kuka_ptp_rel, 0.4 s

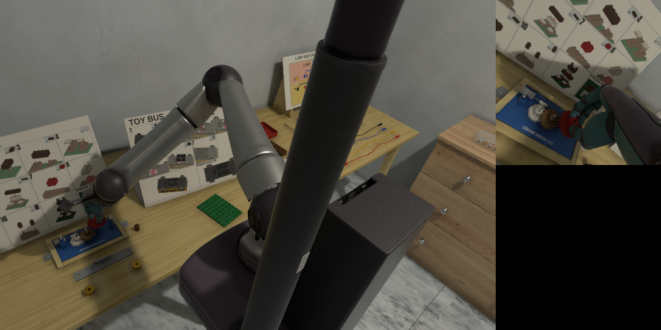R joints 18 74 54 107 51 -56 -70, 538 185 841, 0 0 -100, 100 0 0, 8, tips 14 35 124, 24 60 126, 6 56 125, -10 41 57, -22 41 51. Torso joints 756. Base. Camera -186 386 1621, 53 -59 -61, -65 -74 14

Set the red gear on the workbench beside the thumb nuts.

PTP_REL {A1 -0.21, A2 -0.74, A3 0.49, A4 3.13, A5 -0.49, A6 -2.05, A7 2.43}
GRIP(0.0)
SET_ring({ring_x -0.9, ring_y 1.7, ring_z -0.5})
